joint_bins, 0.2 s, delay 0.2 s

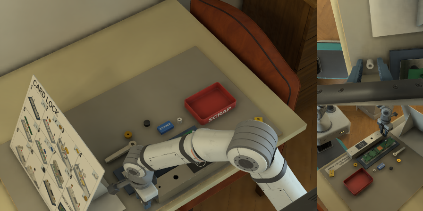R joints -41 26 108 0 46 -55, 437 332 813, 0 0 -100, 99 12 0, 32. Torso joints 353. Camera -289 591 2261, 56 -25 -79, -45 -89 -3

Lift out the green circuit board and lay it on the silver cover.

133 119 122 128 144 123 149 128
